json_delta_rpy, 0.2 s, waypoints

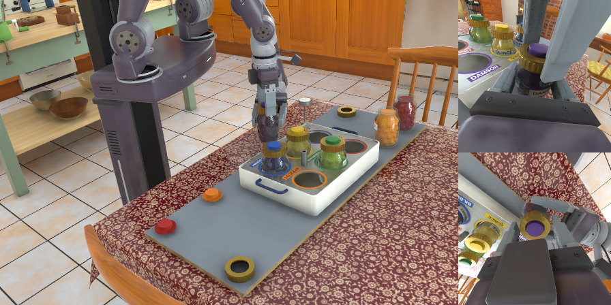R 392 -70 142, -1 -1 -100, -56 83 0, 69. L 392 -72 96, 18 -97 -17, -98 -18 0, 68. Base. Camera 796 -1200 660, -38 79 -48, 92 38 -10

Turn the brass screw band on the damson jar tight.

{"right": {"position": {"x": -0.3, "y": 0.1, "z": 0.2}, "rotation": {"roll": 0.0, "pitch": 0.1, "yaw": 13.9}}, "left": {"position": {"x": -0.2, "y": 0.2, "z": 0.8}, "rotation": {"roll": -0.1, "pitch": 0.0, "yaw": 0.0}, "grip": 0.62}, "base": {"forward": 0.0, "left": -0.1, "turn_left": 0.0}}
